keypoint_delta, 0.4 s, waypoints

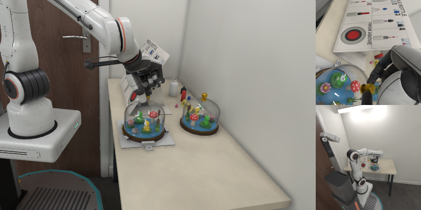R -2 326 731, 38 92 2, 12 -7 99, 5, tips 25 47 153, 26 83 155, 9 64 89, -14 60 80, -31 60 72. Base. Camera 1233, 4 42 91, 100 -9 0

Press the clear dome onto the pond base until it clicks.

R500502501500500493501499503t500496500i499503500m500500500r500500500l501499501 B500500500
